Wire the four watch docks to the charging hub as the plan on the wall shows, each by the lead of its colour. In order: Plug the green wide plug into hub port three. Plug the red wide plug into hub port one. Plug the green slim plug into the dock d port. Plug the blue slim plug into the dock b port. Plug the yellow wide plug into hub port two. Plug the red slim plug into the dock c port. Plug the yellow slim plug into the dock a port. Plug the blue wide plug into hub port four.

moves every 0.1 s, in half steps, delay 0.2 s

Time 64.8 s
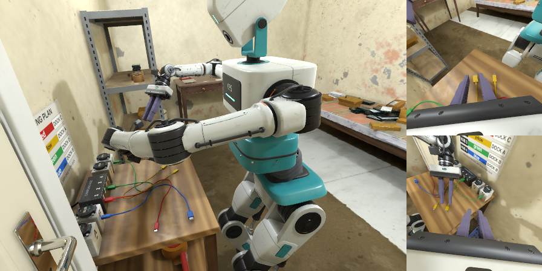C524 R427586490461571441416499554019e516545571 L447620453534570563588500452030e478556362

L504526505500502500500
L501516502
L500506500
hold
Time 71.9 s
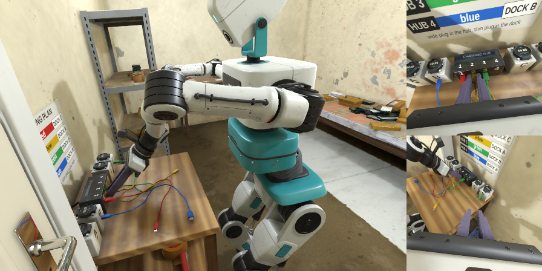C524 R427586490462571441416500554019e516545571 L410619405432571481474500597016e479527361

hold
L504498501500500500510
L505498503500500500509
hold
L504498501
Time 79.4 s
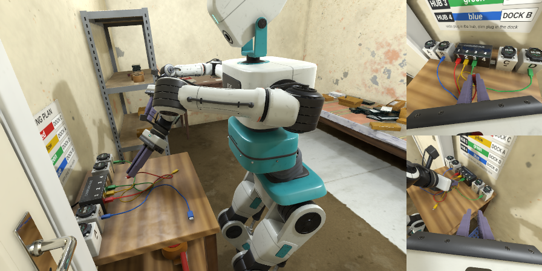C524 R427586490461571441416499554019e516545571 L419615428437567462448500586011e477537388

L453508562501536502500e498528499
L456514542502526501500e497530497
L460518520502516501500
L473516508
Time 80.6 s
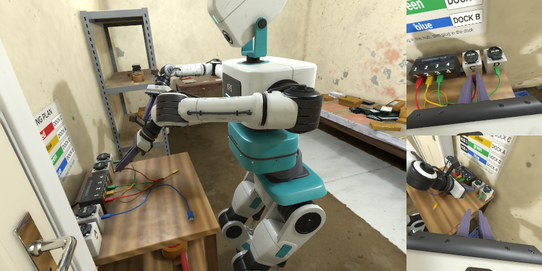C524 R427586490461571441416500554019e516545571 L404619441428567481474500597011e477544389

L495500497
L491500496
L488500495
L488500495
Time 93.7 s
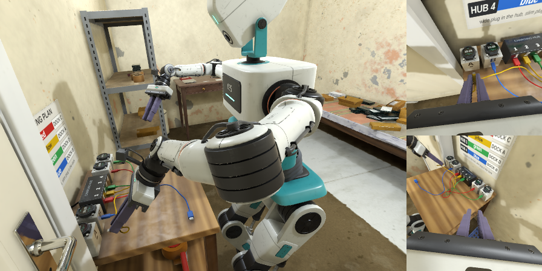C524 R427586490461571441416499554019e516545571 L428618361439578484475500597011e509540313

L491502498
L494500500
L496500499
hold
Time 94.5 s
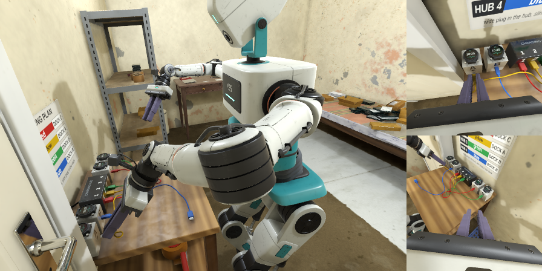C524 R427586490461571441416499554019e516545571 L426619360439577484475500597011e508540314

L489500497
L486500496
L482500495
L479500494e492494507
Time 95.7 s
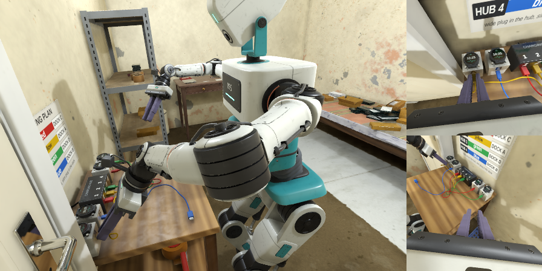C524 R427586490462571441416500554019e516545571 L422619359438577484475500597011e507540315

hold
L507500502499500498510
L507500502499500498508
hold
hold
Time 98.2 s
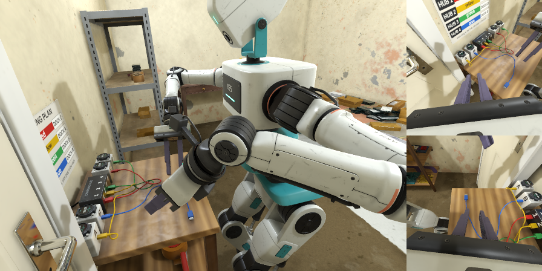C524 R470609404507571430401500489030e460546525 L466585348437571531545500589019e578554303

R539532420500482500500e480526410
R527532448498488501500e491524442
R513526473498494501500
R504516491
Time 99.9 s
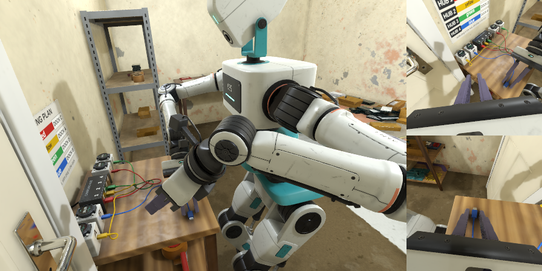C524 R481627382516571431402500478030e456560500 L466586348437571531545500589019e578554303

R500502500500500500470
hold
hold
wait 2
R500502500
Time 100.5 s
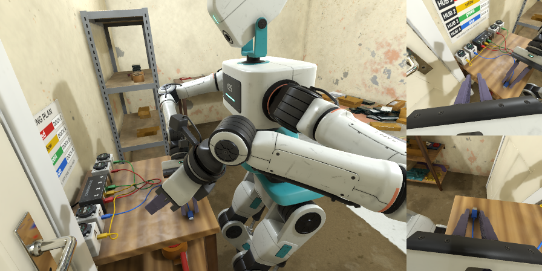C524 R480627382516570431402500478016e456560500 L466586348437571531545500589019e578554303

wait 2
R500488500
R498470501
R491452505500506500500e495466512
R481446512500514500500
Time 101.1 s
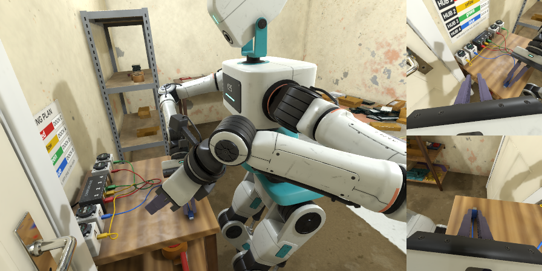C524 R480625382516570431402500478016e456558501 L466586348437571531545500589019e578554303

R464456521500524500500
R450474529500532500500
R445488533500536500500
R445498533500536500500
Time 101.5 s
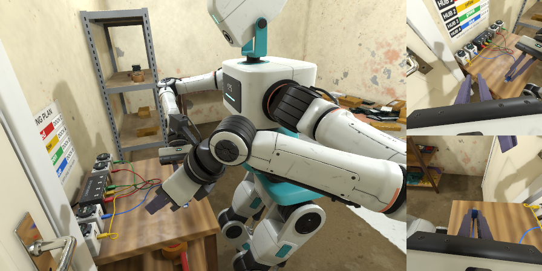C524 R474615386506571429400500492016e456554507 L466586348437571531545500589019e578554303

R447500532500536500500
R446502535500538500500
R446502535500538500500e508514521
R446500535500536500500
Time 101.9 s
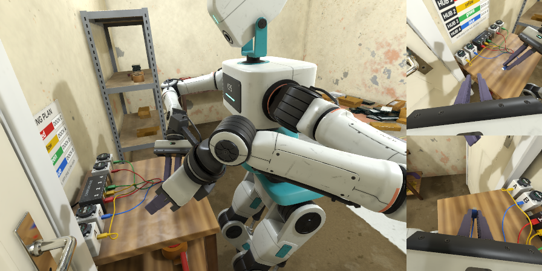C524 R462614393486571430402500520016e458559514 L466586348437571531545500589019e578554303

R446500535501536502500
R444502535501538502500
R446502535500538500500
R446502535502536499500
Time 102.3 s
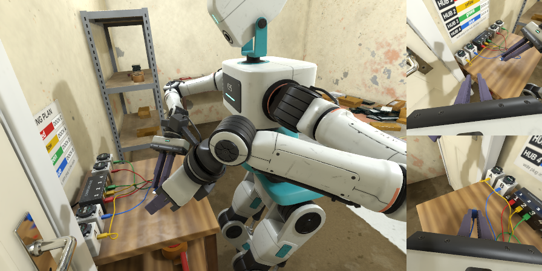C524 R448614402464570439414500550016e460562518 L466586348437571531545500589019e578554303

R446502535502536499500
R446500535500536500500e500506494
R446500535501538502500e497502490
R446500535501538502500e497502488
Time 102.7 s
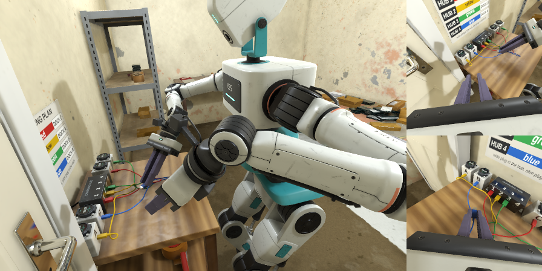C524 R438615409451571449428501570016e460564518 L466586348437571531545500589019e578554303

R448502536500536500500
R446502537500536500500
R444504535500536500500
R442508531500536500500
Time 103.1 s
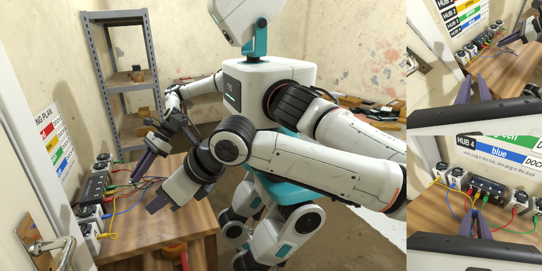C524 R424615418437571467454501589016e460565515 L466586348437571531545500589019e578554303

R446512522501526502500
R457518508502516501500
R471516502
R485510498500502500500
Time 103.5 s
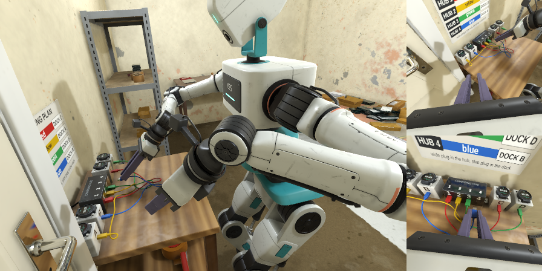C524 R413617423432571480472500596016e460567511 L466586348437571531545500589019e578554303

R491504498
R491500496
hold
hold
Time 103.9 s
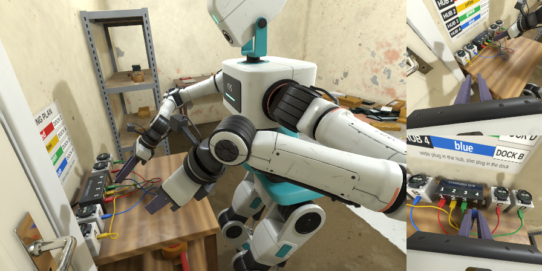C524 R410619423432571482474500597016e459568510 L466586348437571531545500589019e578554303

hold
R496500499
R489500499
R489498497
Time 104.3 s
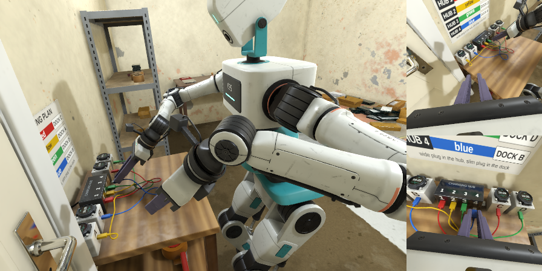C524 R409619423432571482474500597016e459568510 L466586348437571531545500589019e578554303

R488500495
R484500494
R479498494
R477500494e496492495
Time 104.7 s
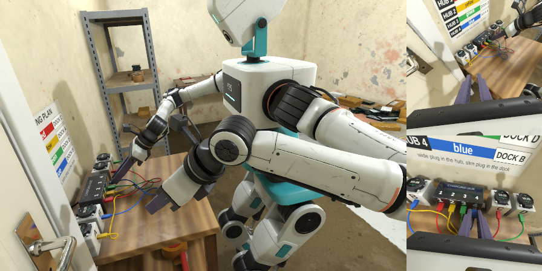C524 R407619422432571482474500597016e459567509 L466585348437571531545500589019e578554303

R477500494
R482500495
R487500498
R496500499
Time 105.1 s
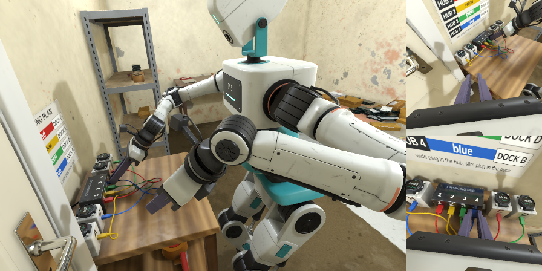C524 R405619422433572482474500597016e459566508 L466585348437571531545500589019e578554303

R504500501
R505500503
hold
hold
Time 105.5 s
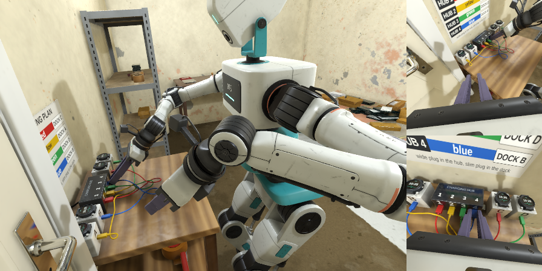C524 R405619422431570482474500597016e459567509 L466586348437571531545500589019e578554303

R504500501500500500510
R504500501500500500509
hold
hold
hold
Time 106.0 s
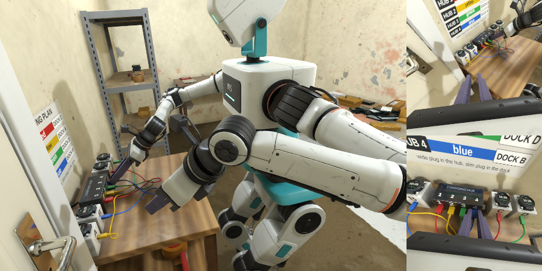C524 R405619422431570481474500597016e459567509 L466586348437571531545500589019e578554303

hold
R502494501
R504484501
R509470510500498500500
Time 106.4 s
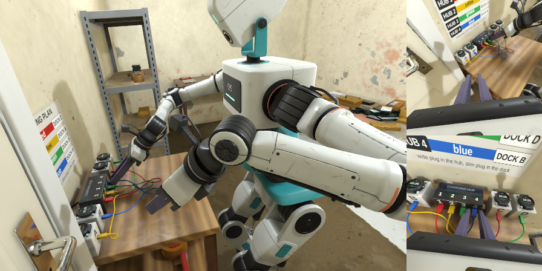C524 R406618422431570482474500597025e459567509 L466586348437571531545500589019e578554303

R516456527500494500500
R520450548500486500500
R525452572500478500500
R527456586499472498500
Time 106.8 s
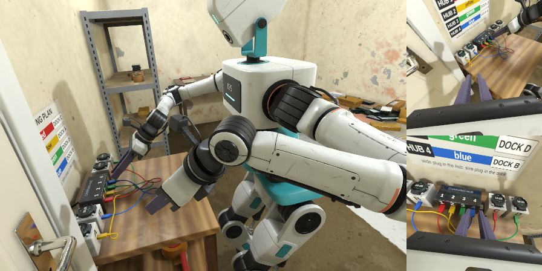C524 R409611426432570479471500596025e460562518 L466586348437571532545500589019e578554303

R526462590499472498500e562460626
R524468591500472500500e577462621
R524470591502470499500e589464612
R524468591502470499500e597466599
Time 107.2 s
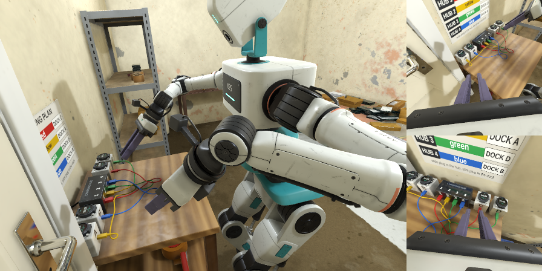C524 R415602445438570466452500588025e473554545 L466585348437571532545500589019e578554303

R524468591499472498500e604468586
R524468591499472498500
R524468591500472500500
R524468591500472500500
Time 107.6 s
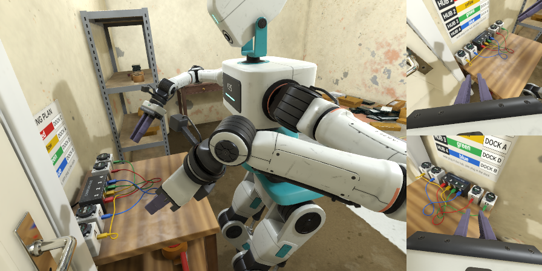C524 R421594468448571452432500573025e496547564 L466586348437571532545500589019e578554303

R524468591499472498500
R520472575499476498500
R513482550500482500500
R508492527500490500500
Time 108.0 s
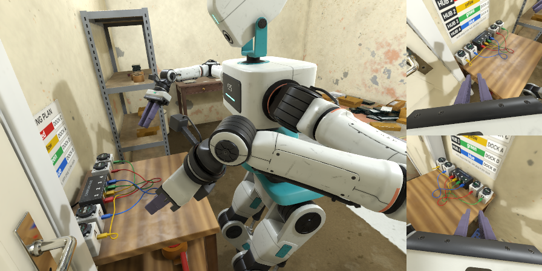C524 R426587485458570443420500560025e514545571 L466585348437571532545500589019e578554303

R501496512
hold
R500502500
hold
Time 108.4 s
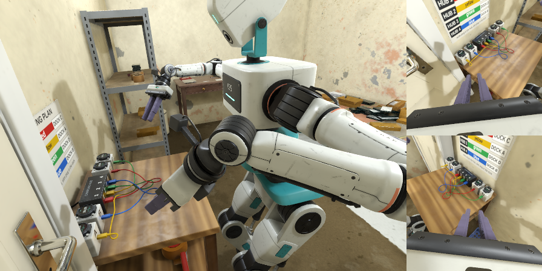C524 R427585490461570440416500554025e516544571 L466586348437571531545500589019e578554303

hold
R500500500
hold
hold
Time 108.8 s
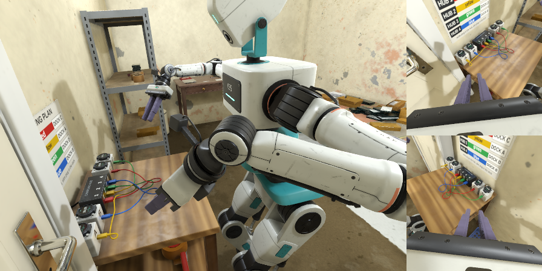C524 R428585490461570440416500554025e516544571 L466586348437571531545500589019e578554303

hold
hold
hold
hold
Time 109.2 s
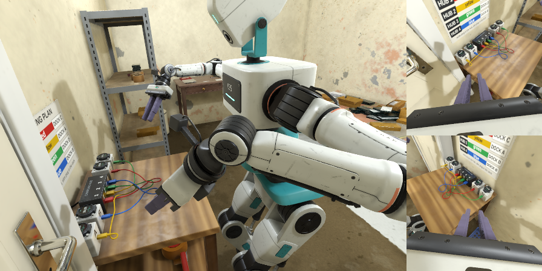C524 R428585490461570440416500554025e516544571 L466586348437571531545500589019e578554303

done
